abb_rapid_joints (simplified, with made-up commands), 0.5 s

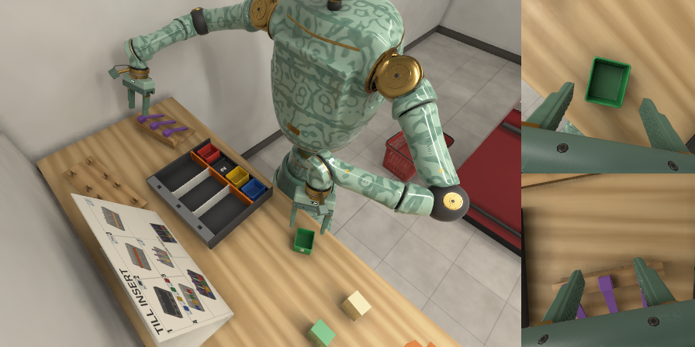R joints 36 68 -30 97 95 -85 28, 503 -450 151, 37 9 -92, 24 -97 0, 60. L joints 45 59 -68 134 76 -116 141, 361 271 84, 29 19 -94, 55 -84 0, 80. Torso joints 369. Base. Camera 745 466 857, -42 -44 -79, -74 67 2
T_ROB_R: MoveAbsJ [36.1,68.4,-30.2,96.5,95.4,-85.1,27.6], v10, fine, tool0;
T_ROB_R: g_MoveTo 60.3;
T_ROB_L: MoveAbsJ [44.8,58.9,-68.1,134.1,75.8,-116.3,141.4], v10, fine, tool0;
T_ROB_L: g_MoveTo 80.3;
Set_torso [369.3];
Set_base [0.0,0.0,0.0];

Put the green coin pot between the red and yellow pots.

T_ROB_L: MoveAbsJ [41.0,57.8,-68.5,127.2,66.9,-107.4,134.1], v100, fine, tool0;
